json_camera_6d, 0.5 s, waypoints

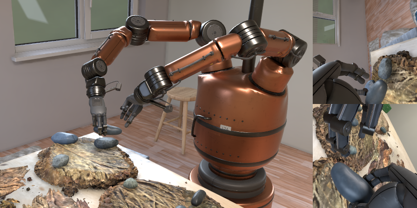R -187 90 1329, 0 93 36, 18 35 -92, 29, tips 13 20 104, 20 63 105, 5 60 105, -9 36 47. L -104 56 1300, -52 83 18, 21 33 -92, 55, tips 13 -6 104, 20 -73 105, 5 -73 106, -8 -34 55. Camera 697, 5 -94 -34
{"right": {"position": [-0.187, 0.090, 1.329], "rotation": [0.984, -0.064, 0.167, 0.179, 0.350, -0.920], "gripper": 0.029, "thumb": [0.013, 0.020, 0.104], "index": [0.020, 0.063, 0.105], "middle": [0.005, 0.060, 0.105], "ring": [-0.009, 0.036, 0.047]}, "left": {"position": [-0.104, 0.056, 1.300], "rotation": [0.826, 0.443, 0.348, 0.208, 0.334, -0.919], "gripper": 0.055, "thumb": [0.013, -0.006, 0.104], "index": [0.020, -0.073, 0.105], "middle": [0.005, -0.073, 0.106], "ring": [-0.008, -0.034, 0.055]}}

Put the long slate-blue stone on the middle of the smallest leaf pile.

{"right": {"position": [-0.249, 0.111, 1.356], "rotation": [0.991, 0.044, -0.124, -0.131, 0.319, -0.939], "gripper": 0.014, "thumb": [0.016, 0.047, 0.094], "index": [0.019, 0.047, 0.101], "middle": [0.004, 0.046, 0.100], "ring": [-0.009, 0.036, 0.047]}, "left": {"position": [-0.082, 0.045, 1.266], "rotation": [0.828, 0.441, 0.346, 0.206, 0.336, -0.919], "gripper": 0.055, "thumb": [0.013, -0.005, 0.104], "index": [0.020, -0.073, 0.105], "middle": [0.006, -0.073, 0.106], "ring": [-0.009, -0.034, 0.056]}}
